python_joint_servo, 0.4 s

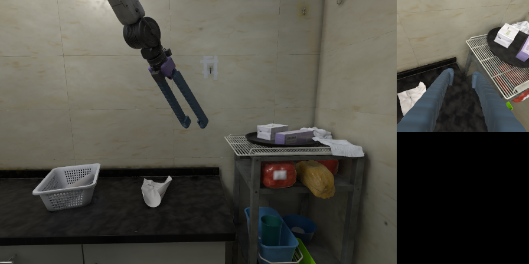R joints 79 28 111 6 -2 -10, 201 -881 374, 13 -67 -74, -97 -24 5, 58. Torso joints 208. Camera -461 -223 489, 69 -71 -17, -72 -69 -1
arm.servo_j([1.379, 0.481, 1.945, 0.097, -0.028, -0.174])
arm.gripper.move(0.058)
torso.move(0.208)

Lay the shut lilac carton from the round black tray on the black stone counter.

arm.servo_j([1.467, 0.584, 1.909, 0.153, -0.262, -0.190])
